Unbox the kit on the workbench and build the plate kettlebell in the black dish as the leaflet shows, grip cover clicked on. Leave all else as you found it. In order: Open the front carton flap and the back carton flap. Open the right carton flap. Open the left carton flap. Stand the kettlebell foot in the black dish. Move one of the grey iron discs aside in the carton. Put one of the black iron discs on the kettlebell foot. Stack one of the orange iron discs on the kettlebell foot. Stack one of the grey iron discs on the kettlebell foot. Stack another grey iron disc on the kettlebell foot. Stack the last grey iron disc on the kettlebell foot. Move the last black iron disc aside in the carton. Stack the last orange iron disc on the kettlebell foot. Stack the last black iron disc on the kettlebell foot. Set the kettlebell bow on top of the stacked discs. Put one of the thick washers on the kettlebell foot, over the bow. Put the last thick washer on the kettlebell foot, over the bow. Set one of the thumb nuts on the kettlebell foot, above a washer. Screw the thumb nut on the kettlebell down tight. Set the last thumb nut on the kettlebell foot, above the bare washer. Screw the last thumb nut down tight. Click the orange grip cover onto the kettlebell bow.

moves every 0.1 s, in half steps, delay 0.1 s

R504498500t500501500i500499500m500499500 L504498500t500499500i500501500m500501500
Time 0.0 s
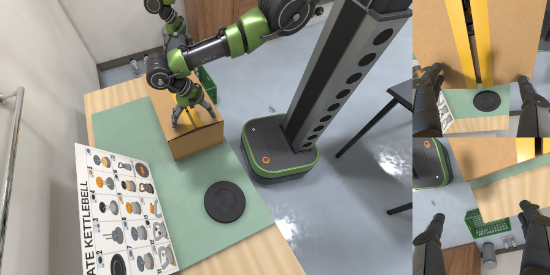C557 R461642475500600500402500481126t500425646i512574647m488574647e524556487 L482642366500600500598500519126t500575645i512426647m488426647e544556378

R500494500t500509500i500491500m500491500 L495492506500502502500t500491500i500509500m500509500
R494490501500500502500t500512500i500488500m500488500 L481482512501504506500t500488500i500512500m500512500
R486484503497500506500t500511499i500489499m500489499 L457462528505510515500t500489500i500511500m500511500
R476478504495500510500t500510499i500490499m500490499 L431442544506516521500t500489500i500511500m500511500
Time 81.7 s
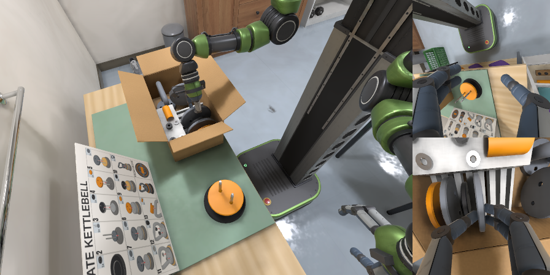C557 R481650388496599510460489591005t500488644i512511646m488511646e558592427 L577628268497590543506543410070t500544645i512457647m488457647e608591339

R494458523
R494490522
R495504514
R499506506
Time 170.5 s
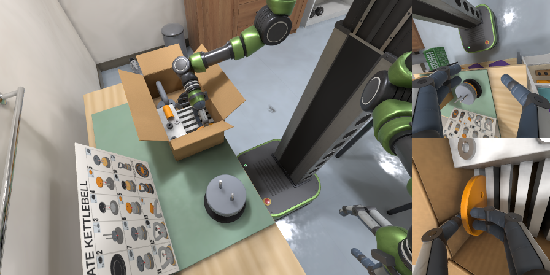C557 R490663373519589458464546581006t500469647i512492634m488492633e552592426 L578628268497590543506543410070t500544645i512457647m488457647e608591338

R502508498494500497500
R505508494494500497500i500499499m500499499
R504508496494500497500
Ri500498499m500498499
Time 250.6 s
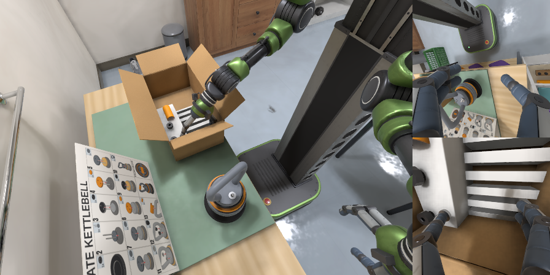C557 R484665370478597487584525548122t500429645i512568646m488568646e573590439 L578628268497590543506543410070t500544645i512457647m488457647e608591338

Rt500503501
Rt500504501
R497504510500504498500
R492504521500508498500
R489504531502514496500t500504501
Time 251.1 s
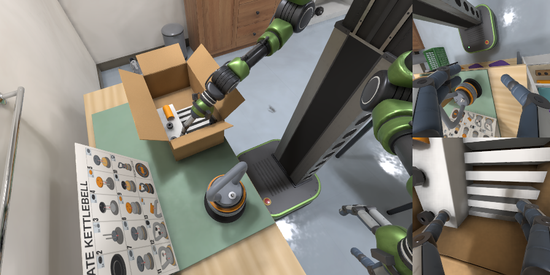C557 R484665370478597487584526548121t500430645i512568646m488568646e573590439 L578628268497590543506543410070t500544645i512457647m488457647e608591338

R486502537502516496500t500504502
R486502537502516496500
R487500535502516498500t500505502
R491490527502512498500
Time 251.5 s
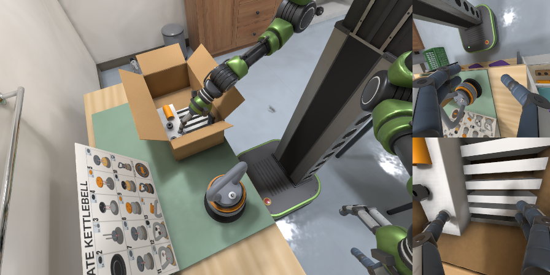C557 R481665374477597489587525542121t500430645i512568646m488568646e575590439 L578628268497590543506543410070t500544645i512457647m488457647e608591338

R496478518
R499476510
R500482504t500501500
Rt500498499
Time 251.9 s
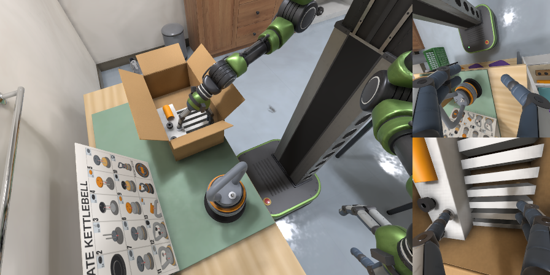C557 R480662378477597490589525537117t500434647i512568646m488568646e576590439 L578628268497590543506543410070t500544645i512457647m488457647e608591338

Rt500497499
Rt500497499
hold
R500496500500504498500t500506500i500493500m500493500
R494490497503514492500t500512500i500488500m500488500
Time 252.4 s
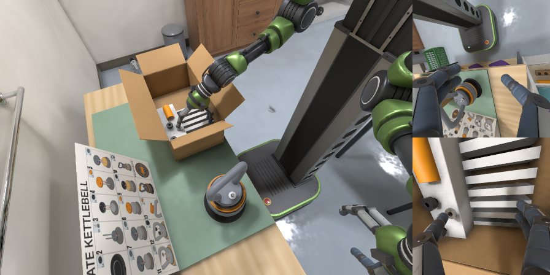C557 R480661378478597491590524537120t500431646i512568646m488568646e576590439 L578628268497590543506543410070t500544645i512457647m488457647e608591338

R487482493503524486500t500511500i500488500m500488500
R483480492504532482500t500511500i500488500m500488500
R481480492504534482500t500511500i500488500m500488500
R483484492504536484500t500511499i500488498m500488498
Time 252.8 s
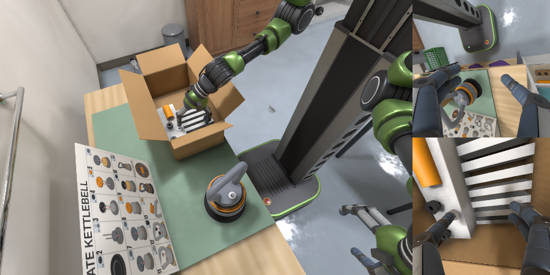C557 R478659377483598494594518528093t500444646i512554647m488554647e572591437 L578628268497590543506543410070t500544645i512457647m488457647e608591338

R485488492503538486500t500511495i500488493m500488493
R485492492501540490500t500512489i500487487m500487487
R486496495499540494500t500513485i500488486m500488486
R486498495498540496500t500511489i500489491m500489491
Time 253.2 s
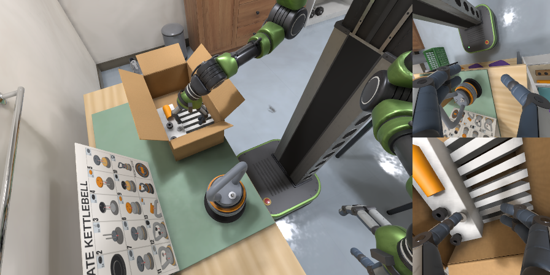C557 R476657376490599498599510508061t500459641i512537640m488537640e565592432 L578628268497590543506543410070t500544645i512457647m488457647e608591338

R486498495498540498500t500510494i500490496m500490496
R488498495500540498500t500501498i500499499m500499499
R486498495500542498500t500509496i500493498m500493498
R488500495498542496500t500503499i500499500m500499500
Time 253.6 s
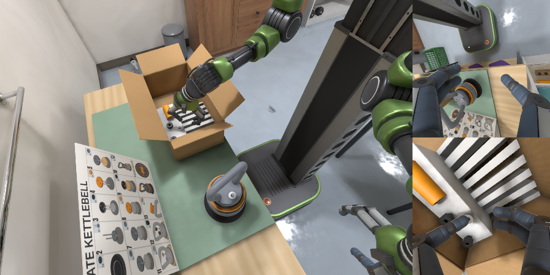C557 R473657375492600499599508485037t500471630i512526631m488526631e560592428 L578628268497590543506543410070t500544645i512457647m488457647e608591338

R487498493498540496500t500508497i500494498m500494498
R488498495498540496500t500500502i500499501m500499501
R488498495498540496500t500503500i500497500m500497500
R488498495498540498500t500498502i500501501m500501501
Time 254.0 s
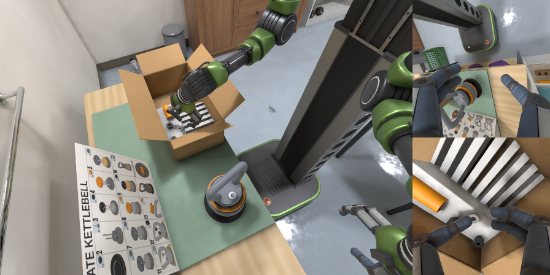C557 R471657374494600500592506462027t500478628i512522629m488522629e555592423 L578628268497590543506543410070t500544645i512457647m488457647e608591338

R486500495498540498500t500499501
R486498495500540498500
R486500495500540496500
R486498495498540496500
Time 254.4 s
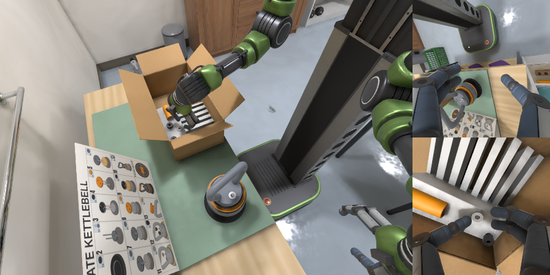C557 R469657373496600500581504442029t500476629i512522630m488522630e550591419 L578628268497590543506543410070t500544645i512457647m488457647e608591339

R486498495498540496500
R488498497498540496500
R488498495498540496500
R488498497498540496500
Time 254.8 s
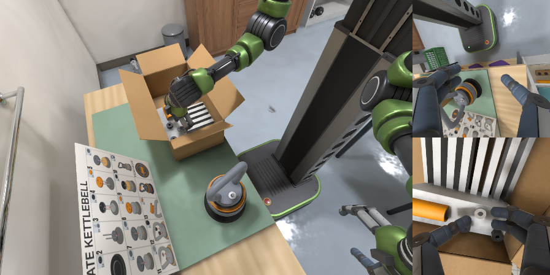C557 R467657372498600500566502425029t500476630i512523630m488523630e544590414 L578628268497590543506543410070t500544645i512457647m488457647e608591339

R488498497498536498500
R492498499500524498500
hold
R500498500
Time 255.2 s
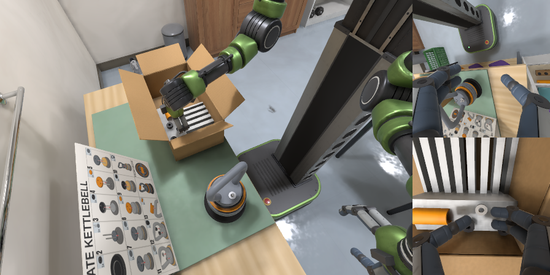C557 R465657371500600500550500413029t500476630i512523630m488523630e539588410 L578628268497590543506543410070t500544645i512457647m488457647e608591339

hold
hold
hold
R502512502
R504522504
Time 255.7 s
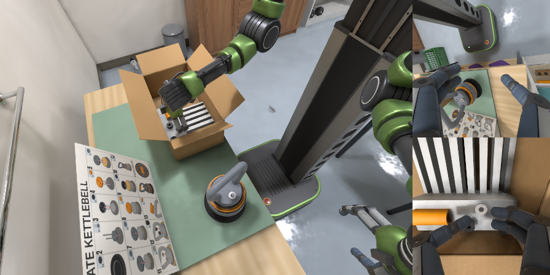C557 R465657371500600500548500413029t500476630i512523630m488523630e539588410 L578628268497590543506543410070t500544645i512457647m488457647e608591339

R503532506
R502534504
R502530504
R502524502
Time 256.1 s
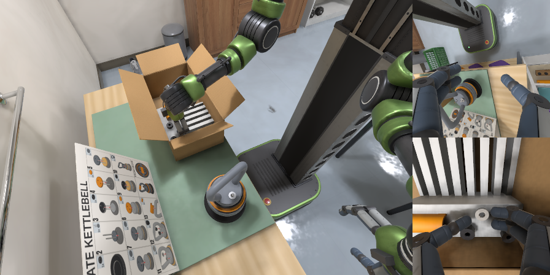C557 R465662371500600500548500413029t500476630i512523630m488523630e538588410 L578628268497590543506543410070t500544645i512457647m488457647e608591339

hold
hold
hold
Rt500499501
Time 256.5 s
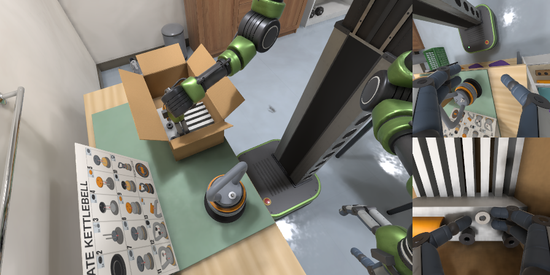C557 R465664371500600500548501412029t500477629i512523630m488523630e538588409 L578628268497590543506543410070t500544645i512457647m488457647e608591339

hold
R502504500498500500500
hold
Rt500498501
R502502502t500504501i500495500m500495500
hold
R502500500i500495500m500495500
